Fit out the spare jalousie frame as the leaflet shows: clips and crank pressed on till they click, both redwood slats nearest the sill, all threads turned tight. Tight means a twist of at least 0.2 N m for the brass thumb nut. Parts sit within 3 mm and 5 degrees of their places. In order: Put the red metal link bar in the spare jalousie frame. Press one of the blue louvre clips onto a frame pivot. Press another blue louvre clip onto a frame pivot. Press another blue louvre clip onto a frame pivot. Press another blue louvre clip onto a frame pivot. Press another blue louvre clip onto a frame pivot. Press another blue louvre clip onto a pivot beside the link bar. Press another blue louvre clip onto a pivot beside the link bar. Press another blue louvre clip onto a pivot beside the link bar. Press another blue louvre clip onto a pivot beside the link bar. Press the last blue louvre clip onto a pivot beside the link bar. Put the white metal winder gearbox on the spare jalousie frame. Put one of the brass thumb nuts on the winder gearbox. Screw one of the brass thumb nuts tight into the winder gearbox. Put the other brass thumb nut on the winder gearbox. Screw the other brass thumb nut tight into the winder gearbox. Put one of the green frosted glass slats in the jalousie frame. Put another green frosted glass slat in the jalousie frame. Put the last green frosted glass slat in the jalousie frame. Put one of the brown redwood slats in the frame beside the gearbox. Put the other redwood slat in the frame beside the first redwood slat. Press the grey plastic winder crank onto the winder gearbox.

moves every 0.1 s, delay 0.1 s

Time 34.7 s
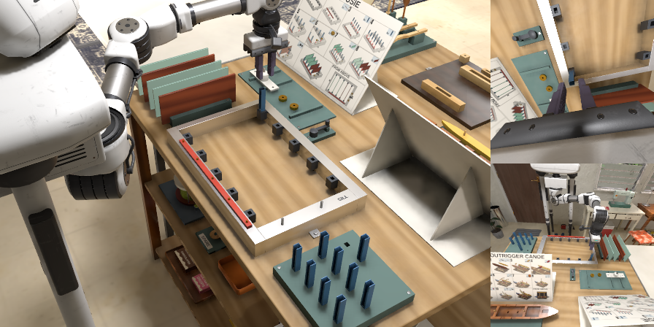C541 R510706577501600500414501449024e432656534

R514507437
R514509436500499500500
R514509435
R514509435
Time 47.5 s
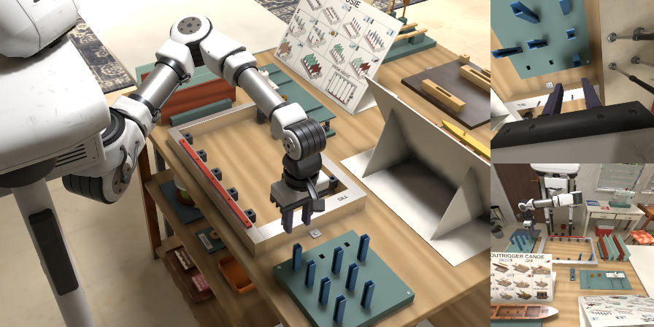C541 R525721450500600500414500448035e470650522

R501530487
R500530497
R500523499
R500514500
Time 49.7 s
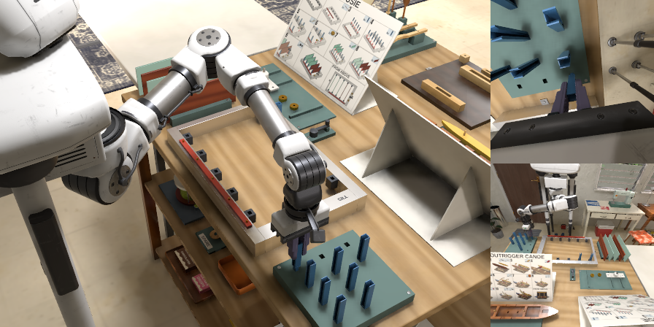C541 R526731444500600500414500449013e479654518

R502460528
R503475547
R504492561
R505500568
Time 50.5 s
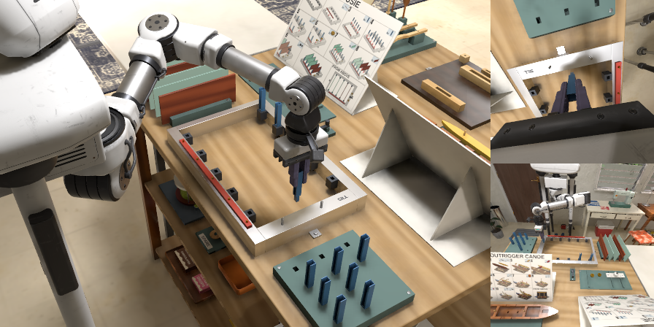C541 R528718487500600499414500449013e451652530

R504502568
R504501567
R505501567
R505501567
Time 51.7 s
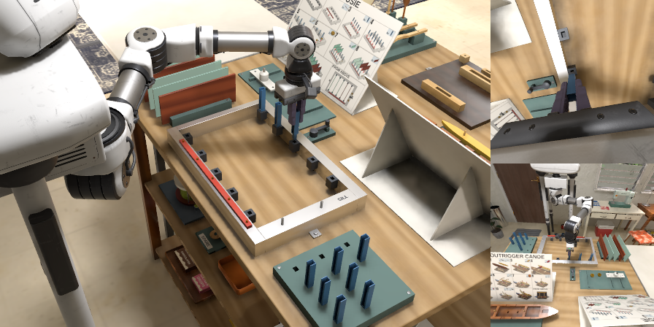C541 R530723550501600500415501448013e441663535

hold
hold
R500500500
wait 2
R500501500
R500502500500501500500
R500504500
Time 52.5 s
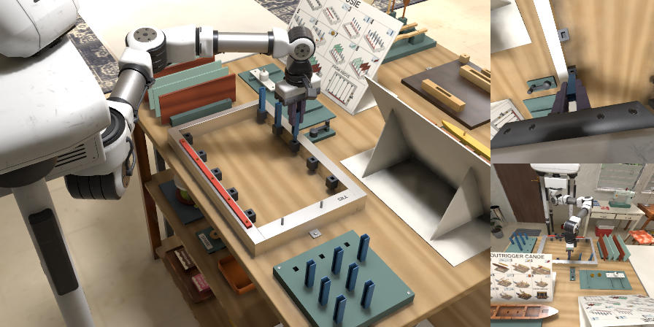C541 R530724549501600500415501448013e441663535

R500505500500501501500
R500506499
R500506499
R500506500
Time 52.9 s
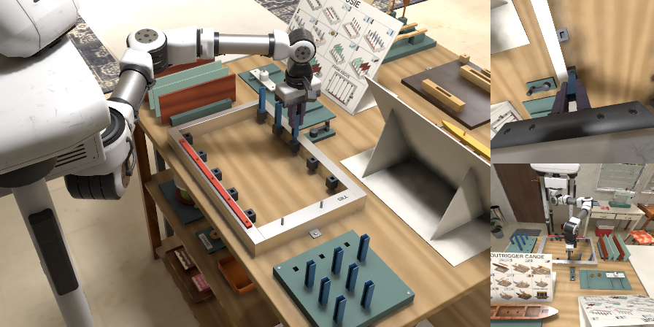C541 R530726549500600500414500449013e442664535

R500506500
R500506500
R500505500
R500505500
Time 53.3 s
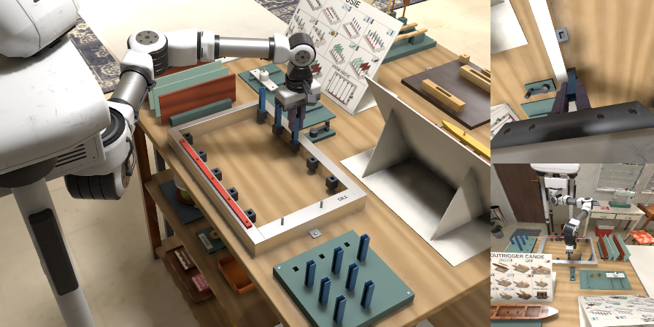C541 R530728549500600500414500449013e442665535

R500505500
R500506500
R500506500
R500508500
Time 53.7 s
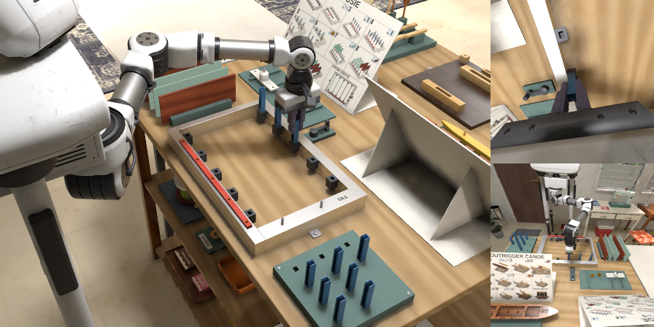C541 R530730549500600500414500449013e442666535

R500510500
R500512500
R500514500
R500501500
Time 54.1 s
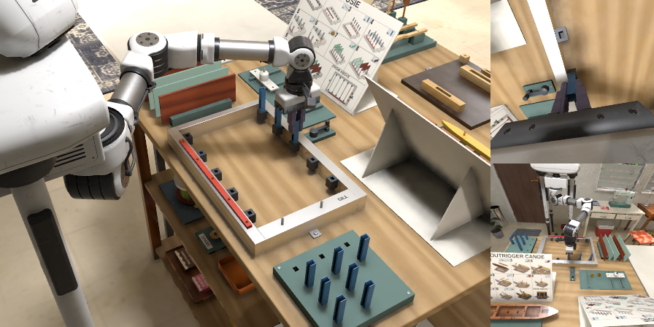C541 R530730549501600500414501449013e442666535

hold
R500501500
hold
hold
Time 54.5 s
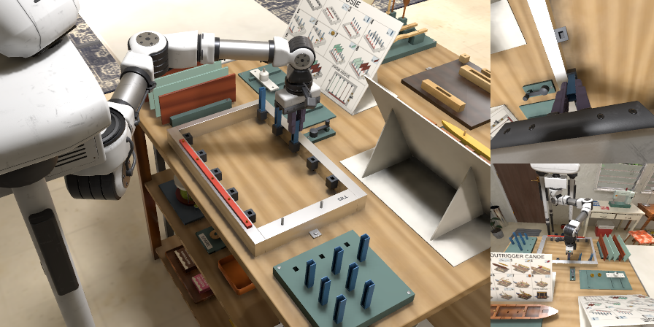C541 R530730549501600500414500449013e442666535

hold
R500499500
R500498500
hold
hold
R500497500500500500511
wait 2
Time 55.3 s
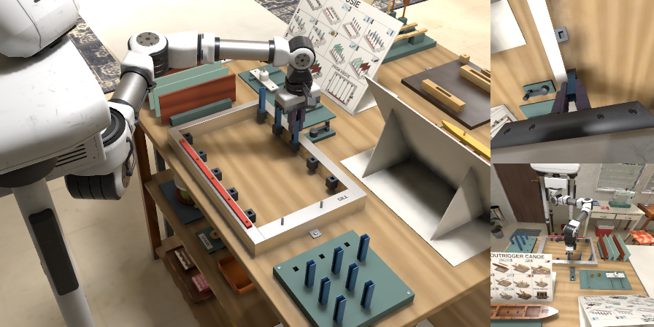C541 R530730549500600500414500449013e442666535

hold
hold
hold
R500493500
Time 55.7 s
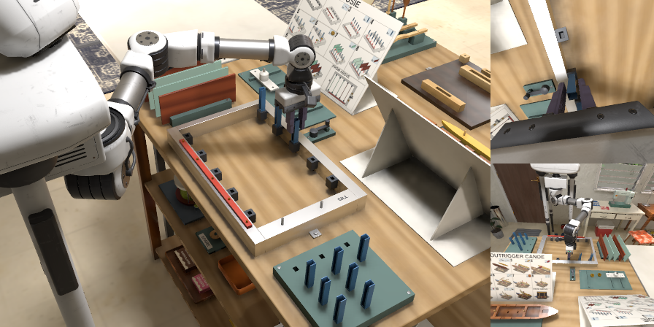C541 R530729549500600500414500449024e442665535

R499479500
R500463500
R500451500
R504452489
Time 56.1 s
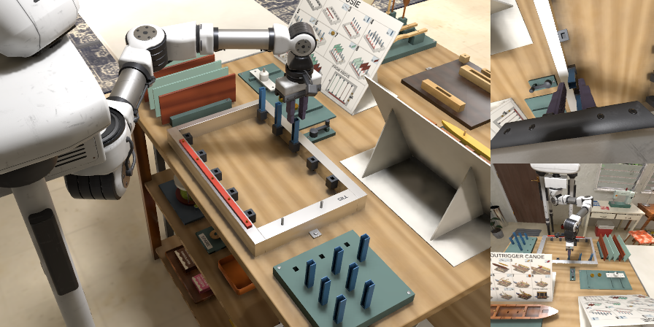C541 R530718549501600500414500449024e441661535

R509465470
R514483453500500500503
R517499444
R518508441500500500504
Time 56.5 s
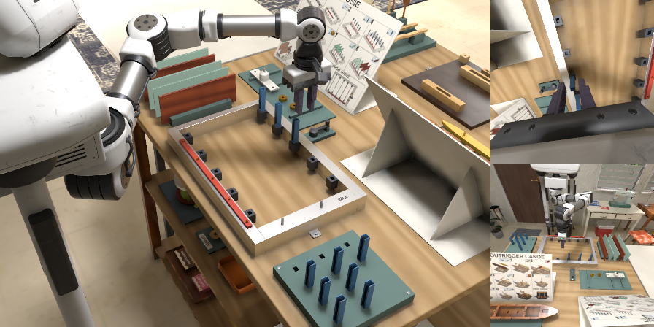C541 R535706535501600500414501449024e444653532

R518511440
R518512440
R518512440
R518511440499500500503
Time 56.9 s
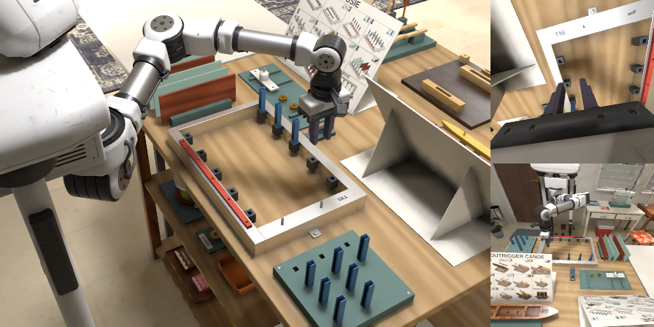C541 R543711510500600501414501449028e454653530

R518511440
R518511440
R518511440500500500500
R518511440500500500503
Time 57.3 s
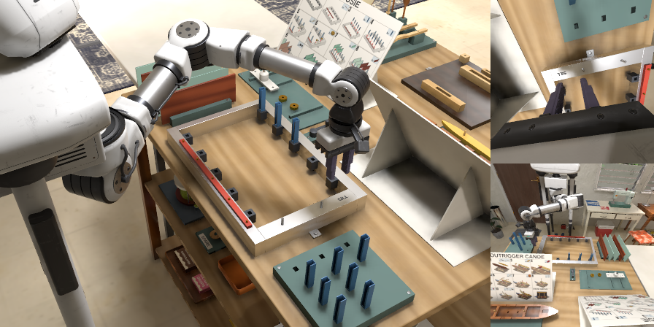C541 R551715485500600500414500449031e468653524

R518511441
R518511442
R517511444
R513516456
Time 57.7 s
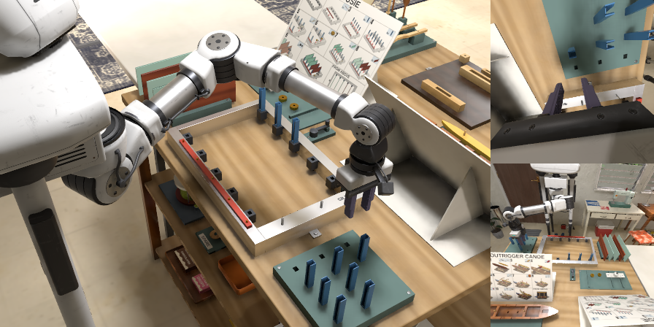C541 R559720460500600500414500449034e485655514

R507526477
R502531493
R500528499
R500520499
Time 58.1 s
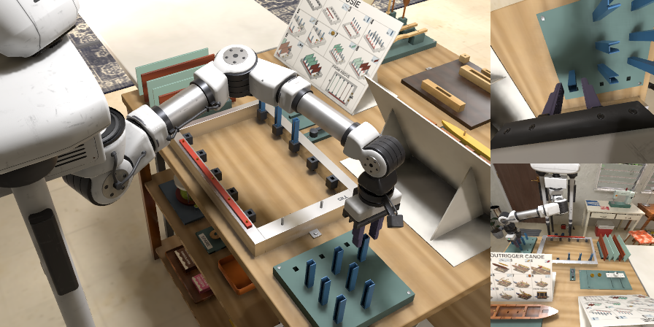C541 R562731451500600500414500449034e493660507

R500511500500500500500
R500505501
hold
hold
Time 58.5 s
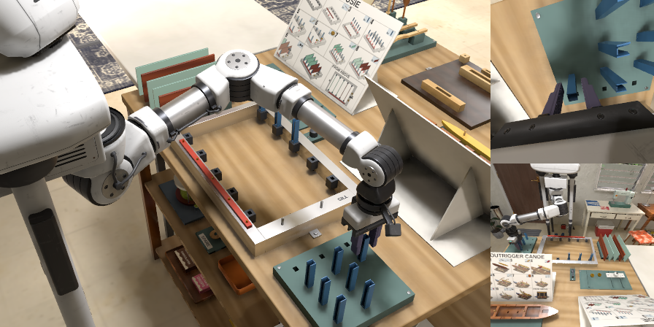C541 R562735451500600500414500449034e494662507

hold
hold
hold
R500500500500500500466
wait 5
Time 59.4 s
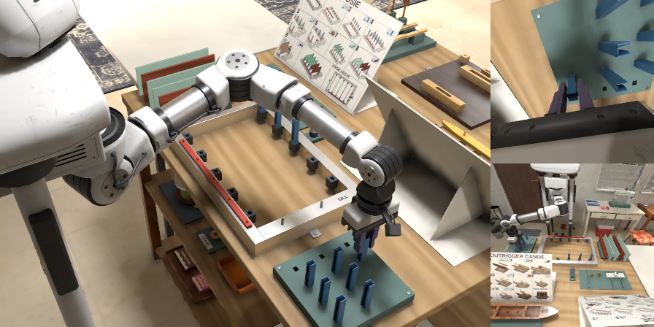C541 R562735451500600500414500449014e494663507

hold
hold
R500493500
R500481500
R499467503
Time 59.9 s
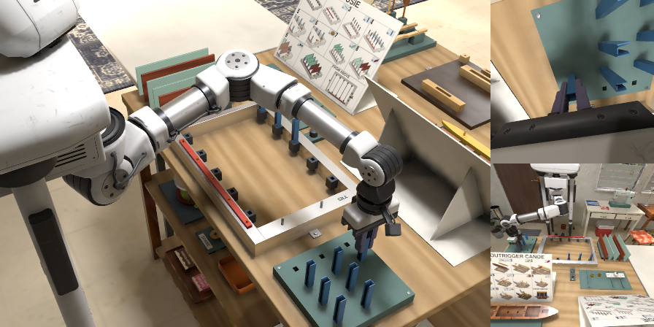C541 R562734451500600500414500449013e494662507

R498455508
R495455521
R491465540
R487481556
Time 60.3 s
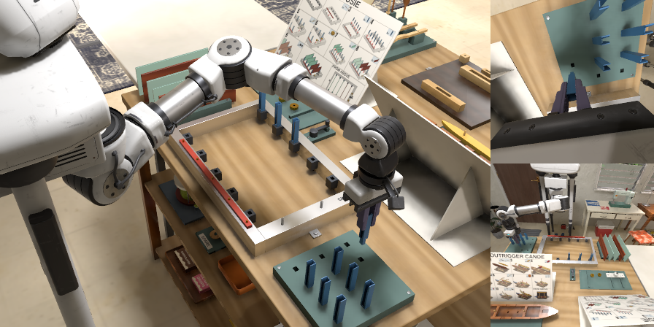C541 R561718455500600500414500449013e490654509

R485494562
R485501564
R485503564
R484503564
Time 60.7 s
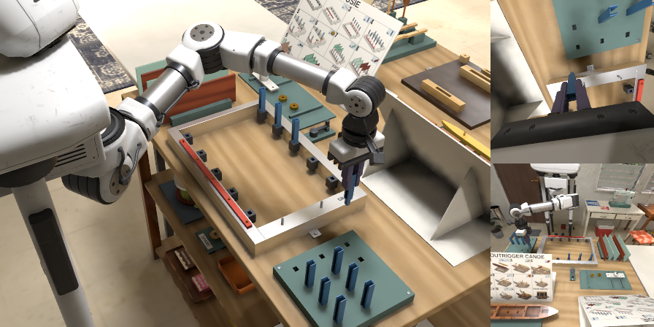C541 R555713480500600500414500449013e475652520

R484503564
R485503564
R485503564
R485505560
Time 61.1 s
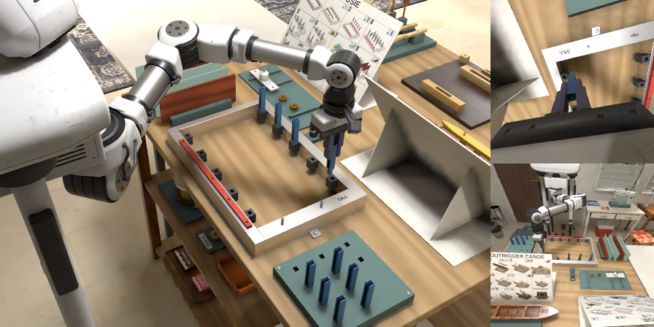C541 R548714507500600500414500449013e460655528

R486509554
R490515540
R495520521
R499519506
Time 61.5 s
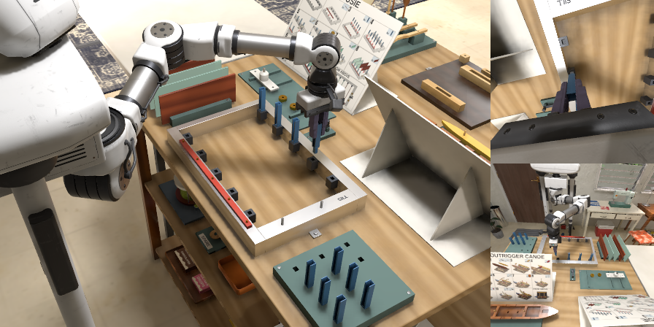C541 R541718529500600500414500449013e452658532

R500512501
R500505500
hold
hold
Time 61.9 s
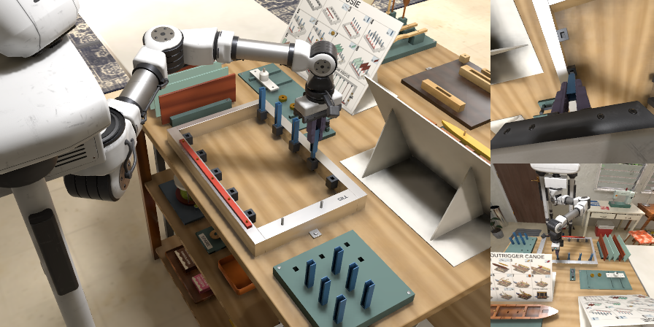C541 R541723531500600500414500449013e452661532

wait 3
R500501500
R500503500
R500505500
R500505500
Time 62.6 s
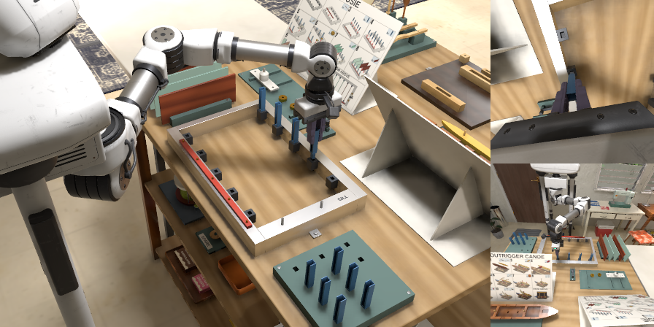C541 R541724531500600500414500449013e452661532

R500505500
R500505500
R500506500
R500506500
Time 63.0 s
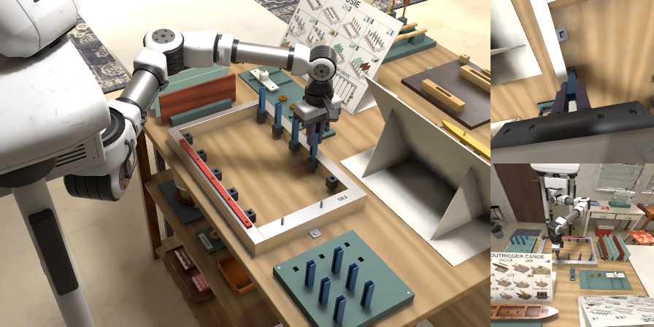C541 R541726531500600500414500449013e452662533

R500505500
R500505500
R500505500
R500506500
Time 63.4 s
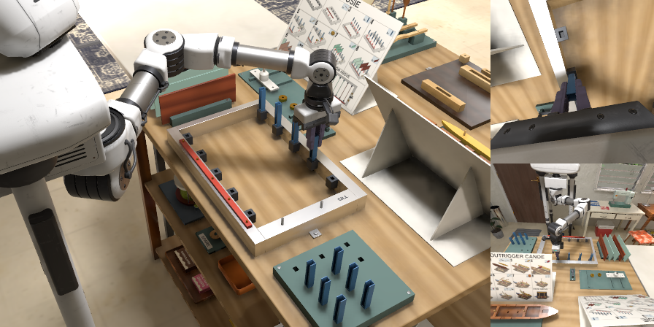C541 R541729531500600500414500449013e452663533

R500506500
R500506500
R500508500
R500510500500500500500
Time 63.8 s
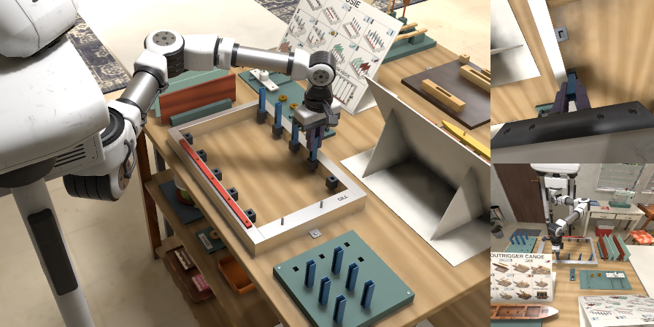C541 R541730531500600500414500449013e452664533

R500513500
R500514500
R500501500
hold
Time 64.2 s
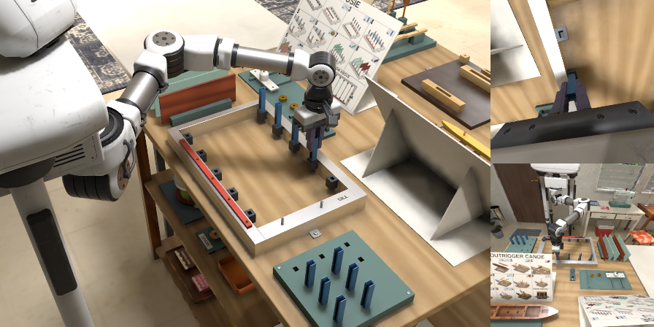C541 R541730531500600500414501449013e452664533

R500501500
hold
hold
hold
R500499500
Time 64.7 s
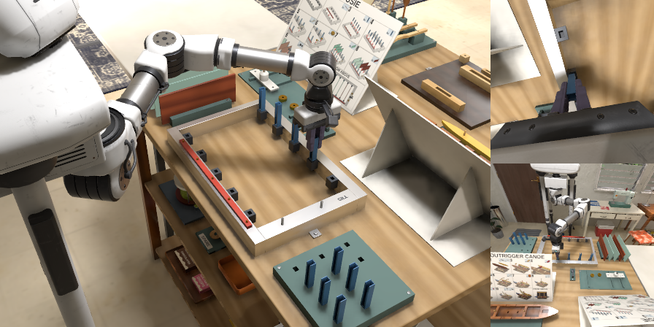C541 R541730531500600500414500449013e452664533

R500498500
hold
hold
R500498500500500500511
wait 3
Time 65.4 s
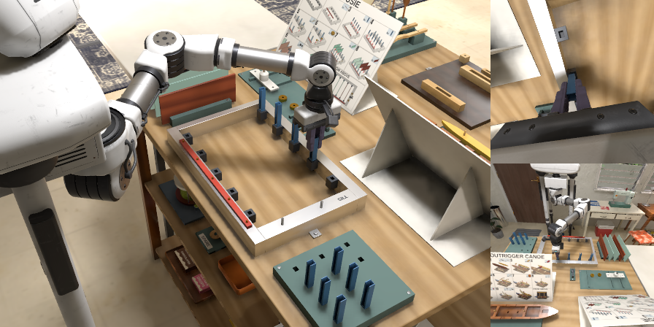C541 R541730531500600500414500449016e452664533

hold
R500500500
R500492500
R500478500
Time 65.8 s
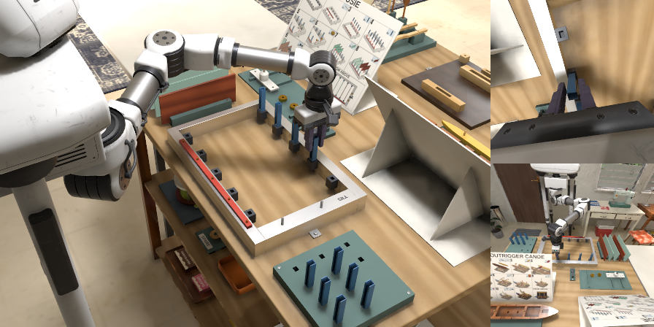C541 R541729531500600500414500449024e452664533

R500463500
R500451500
R500453488500506500500
R501465469500516500500
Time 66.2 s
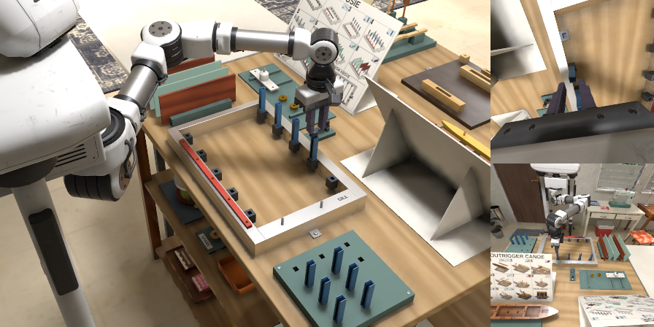C541 R541712531500600500414501449024e451657532

R502484452500524500503
R503500442500529500500
R503510438500531501505
R504513438500531501500
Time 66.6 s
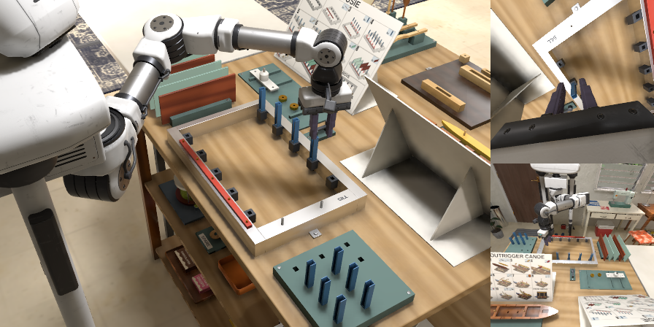C541 R542707510501600501401501484029e454653530

R504513438499531500500
R503513438499532500500
R502513438500532500503
R503513438500531500500
